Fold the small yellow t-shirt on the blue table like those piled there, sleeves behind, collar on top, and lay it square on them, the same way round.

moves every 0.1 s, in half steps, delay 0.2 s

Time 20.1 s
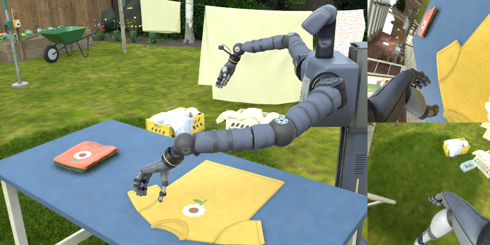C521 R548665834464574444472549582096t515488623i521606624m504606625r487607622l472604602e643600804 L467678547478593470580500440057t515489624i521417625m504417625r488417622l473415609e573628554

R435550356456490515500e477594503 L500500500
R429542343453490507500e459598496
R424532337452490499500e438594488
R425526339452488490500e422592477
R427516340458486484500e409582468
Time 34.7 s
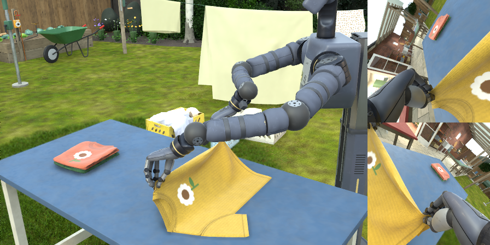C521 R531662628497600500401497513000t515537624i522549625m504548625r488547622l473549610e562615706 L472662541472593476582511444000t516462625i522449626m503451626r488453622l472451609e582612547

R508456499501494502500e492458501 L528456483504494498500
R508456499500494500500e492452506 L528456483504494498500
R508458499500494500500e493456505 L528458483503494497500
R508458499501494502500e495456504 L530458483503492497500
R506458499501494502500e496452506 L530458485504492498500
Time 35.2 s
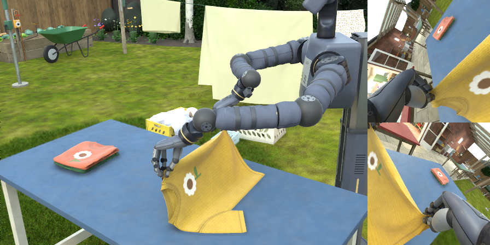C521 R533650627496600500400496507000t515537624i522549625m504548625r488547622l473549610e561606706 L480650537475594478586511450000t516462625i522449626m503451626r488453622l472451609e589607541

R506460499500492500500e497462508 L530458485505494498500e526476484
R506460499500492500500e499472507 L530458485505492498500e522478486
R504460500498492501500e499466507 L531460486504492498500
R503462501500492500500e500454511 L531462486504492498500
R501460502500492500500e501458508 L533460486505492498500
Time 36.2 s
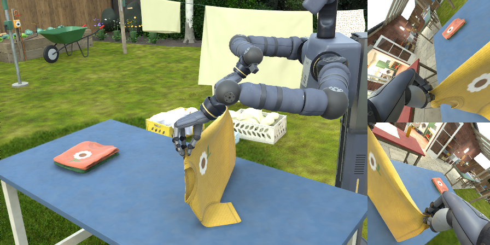C521 R535628627494600499400494492000t515538624i522549625m504548625r488547622l473549610e560585710 L498628528482597483593511465000t516462625i522449626m503451626r488453622l472451609e605598533

R497464503500488500500e505468515 L538464488505488498500
R495464502500488500500e508458514 L538464488505488498500
R495464502498490501500e506468515 L539464489505488498500
R493466503498488501500e504480514 L541464489507488497500
R493468503500486500500e506474515 L540466491508488499500
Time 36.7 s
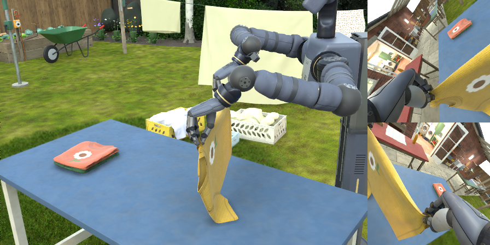C521 R534619627494600499402494482000t515538624i522549625m504549625r488547622l473549610e562575713 L508619525486598486596511476000t516462625i522448626m503451626r488453622l472451609e613596531

R490468502500488500500e510466513 L540468491506486499500
R489466500500488500500e507474512 L542468490505486498500
R489468500501486502500e505486511 L542468492505486498500
R489470500499484503500e506482513 L543470494506486499500
R485472500498484501500e510474513 L544472496506484499500
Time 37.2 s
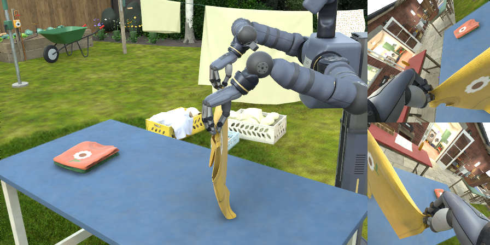C521 R531610627494600498405493470000t514538624i522549625m504549625r488547622l473549610e563568717 L520609522488599491599511489000t515462625i522448626m503451626r488453622l472451609e621594529

R483472501500482500500e507482510 L544470496506484499500
R484474498500482500500e501496508 L544472496504484500500
R483474496498482501500 L543476499504484500500
R481478497498484501500 L539478500504484500500
R484480498498484501500e502494505 L537480499504486500500
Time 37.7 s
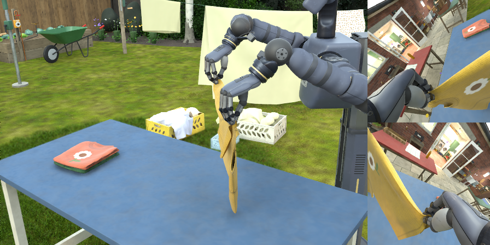C521 R527602626493600497411493455000t514538624i522549625m504549625r488547622l473549610e565564719 L532602521489599494599511504000t515462625i522448626m503451626r488453622l472451609e630594528

R484484498498486501500e505486502 L533484501504488498500
R486484497501488502500e504490500 L529484502504490500500
R489488496500490500500e502498499 L525486502504490500500
R490490498500490500500 L521490502502492499500
R493492499500492500500 L516492502502494499500
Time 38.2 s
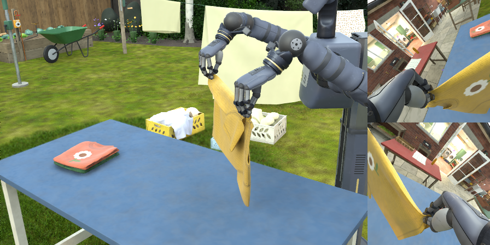C521 R523597626493600496418492443000t514538624i522549625m504549625r488547622l473549610e566563720 L541597522489599497598511517000t515462625i522448626m503451626r488453622l472451609e637593528

R495494498498494501500 L512494501502496499500
L507496501500498500500
L503498501500498500500
hold
R499500503
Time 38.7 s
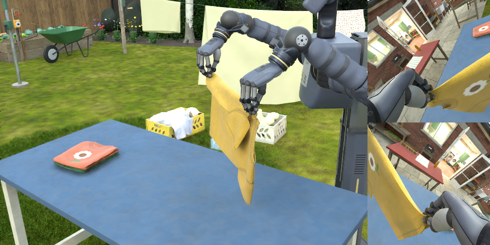C521 R521596625493600494421491439000t514538624i522549625m504549625r488547622l473549610e565563719 L544596522490599497597511521000t515462625i522448626m503451627r488453622l472451609e640594529

hold
hold
hold
R501498502
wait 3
R500500504
L499500503
R500500504 L497500503500502500500 B500500502
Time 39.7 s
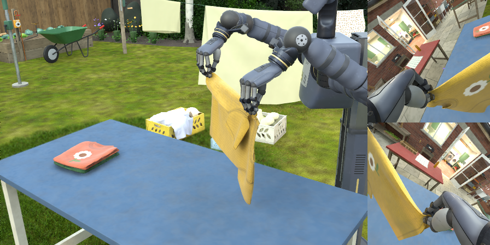C521 R521596625493600494421491439000t514538624i522549625m504549625r488547622l473549610e565563720 L544596522490599498597510522000t515462625i522448626m503451627r488453622l472451609e639594529

B500500503
R499500503 L498498501 B500500505
R500500504500502500500 L497498503 B500500506
R499498507 L493500505 B500500507
R499498512500502500500 L491500508500502500500 B500500507
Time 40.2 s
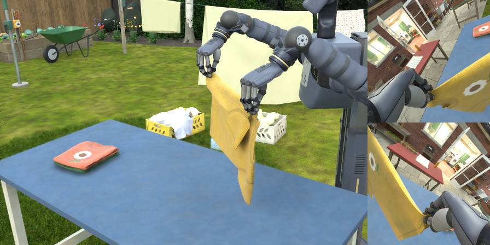C521 R521596624493600494422491439000t514538624i522549625m504549625r488547622l473549610e565564720 L545596522490599498597510522000t515462625i522448626m503451627r488453622l472451609e640594528

R497500514500502500500 L487498510500504500500 B500500508
R496500515502502499500 L486498513 B500500509
R494500516502504499500 L484500514500502500500 B500500511
R494498516500504500500 L483500512500504500500 B500500512
R495498519500504500500 L481498512500504500500 B500500512
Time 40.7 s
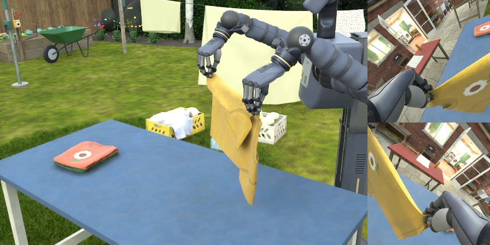C521 R522596624494600495422492438000t514538624i522549625m504549625r488547622l473549610e563563719 L546596521490599497597510523000t515462625i522448626m503451627r488453622l472451609e641593528

R494500522500504500500 L478498519500504500500 B500500513
R493500525500504500500 L477498521500504500500 B500500514
R492500526500506500500 L474500520500506500500 B500500515
R492500526500506500500 L473500518500506500500 B500500515
R492498527500506500500 L472500521501506502500 B500500516
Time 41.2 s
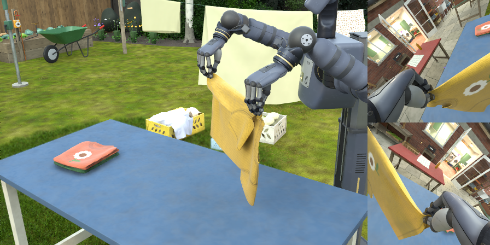C521 R522596622494600495422492438000t514538624i522549625m504549625r488547622l473549610e560563719 L547596520490599497597510524000t515462625i522448626m503451627r488453622l472451609e642593527

R491498530500506500500e502492525 L471498524501506502500 B500500517
R491500530500506500500 L467498525500506500500 B500500518
R492500532500506500500 L467500525500506500500 B500500519
R490500533500506500500 L466500526500508500500 B500500519
R489500535500506500500 L462498528500508500500 B500500520
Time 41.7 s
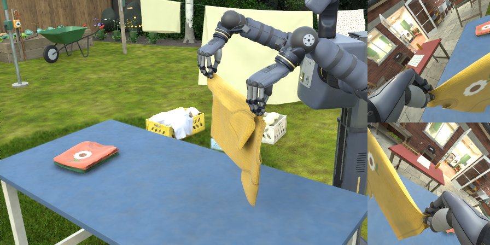C521 R522596621493600494423491437000t514538624i522549625m504549625r488547622l473549610e557562719 L548596519490599498596510524000t515462625i522448626m503451627r488453622l472451609e644593526

R488500538500508500500 L461500530500508500500 B500500521
R488500538500508500500 L461500530500508500500 B500500521
R488498538500508500500 L461498530500508500500 B500500521
R489500540502508499500 L459498531500508500500 B500500522
R487500541502508499500e505494531 L457500532500508500500 B500500523
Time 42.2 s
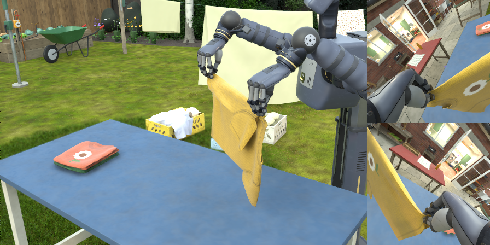C521 R522596621493600494423491437000t514538624i522549625m504549625r488547622l473549610e553563719 L549596519490599498596510524000t515462625i522448626m503451627r488453622l472451609e644593525

R487498541500508500500 L455500533500508500500 B500500523
R487498541500508500500 L455500533500508500500e460492504 B500500524
R486500543500510500500 L454498535499508503500e464494503 B500500524
R487500545500510500500 L454498535499510503500e462500503 B500500524
R487498545500510500500 L453500536500510500500e454498505 B500500524
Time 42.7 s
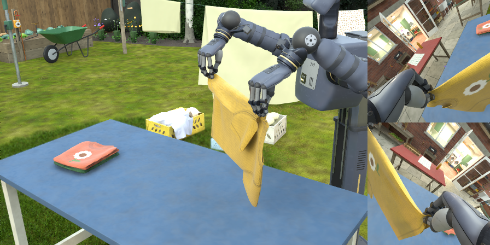C521 R523596620494600494424491436000t514538624i522549625m504549625r488547622l473549610e549562719 L550596518490600497596510526000t515462625i522448626m503451627r488453622l472451609e645593524

R487500545502508499500 L452500534500510500500 B500500525
R485500546502508499500 L452500534500510500500 B500500525
R485498546500510500500 L452500534500510500500 B500500525
R485498546500510500500 L451498537500510500500 B500500525
R487500545500510500500 L450498540500510500500 B500500525
